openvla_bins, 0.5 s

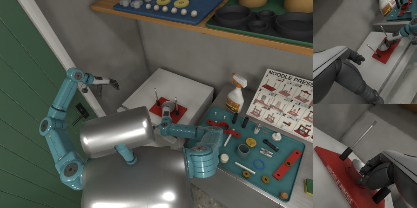R 77 60 1263, 19 8 98, 1 -100 8, 0, tips 16 41 124, 24 54 125, 6 53 125. L -283 -68 1058, 16 63 76, -83 50 -25, 96, tips 15 12 123, 21 -106 124, 4 -106 125. Base. Camera 986, -15 -64 -76

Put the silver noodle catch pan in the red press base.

128 128 128 128 128 128 15 126 109 133 130 138 130 129 140 133 128 128 128 128 128 128 255 128 128 128 128 128 128 128 128 128 128 128 128
